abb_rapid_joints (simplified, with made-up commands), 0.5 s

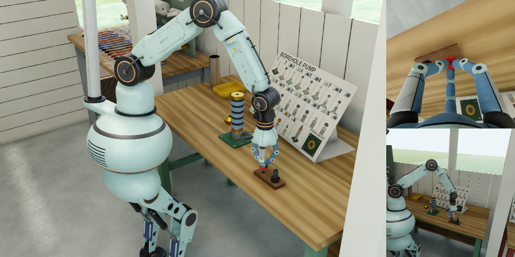R joints 72 45 101 15 32 -109, 130 -490 57, 1 0 -100, 91 42 1, 8, tips 0 -13 146, 10 6 145, -10 6 145. Torso joints 274. Base. Camera -880 -1169 880, 61 62 -49, 69 -72 -6
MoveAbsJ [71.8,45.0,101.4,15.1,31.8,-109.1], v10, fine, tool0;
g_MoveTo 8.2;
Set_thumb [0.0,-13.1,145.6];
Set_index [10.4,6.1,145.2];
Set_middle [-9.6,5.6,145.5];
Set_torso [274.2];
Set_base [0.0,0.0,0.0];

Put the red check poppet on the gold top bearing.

MoveAbsJ [66.9,30.7,110.6,13.0,36.1,-101.8], v300, fine, tool0;
g_MoveTo 0.0;
Set_thumb [0.0,-6.4,142.6];
Set_index [2.5,1.7,140.3];
Set_middle [-1.2,0.9,141.1];
